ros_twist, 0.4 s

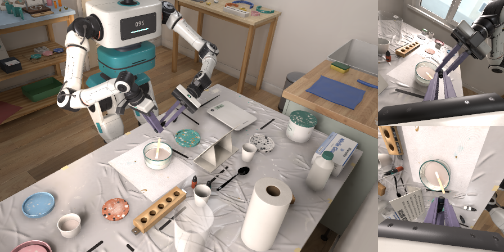R 511 -192 125, 23 42 -88, -97 4 -23, 19. L 510 -154 139, 5 -91 -42, -80 -29 53, 14. Base. Camera 1276 -854 903, -54 60 -60, 70 71 8

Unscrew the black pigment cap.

right_twist: {linear: {x: 0.000, y: -0.001, z: 0.000}, angular: {x: 0.00, y: 0.01, z: 0.00}}
right_gripper: {position: 0.009}
left_twist: {linear: {x: 0.000, y: -0.001, z: -0.001}, angular: {x: 0.00, y: 0.00, z: 0.00}}
left_gripper: {position: 0.028}
cmd_vel: {linear: {x: 0.000, y: 0.000}, angular: {z: 0.000}}
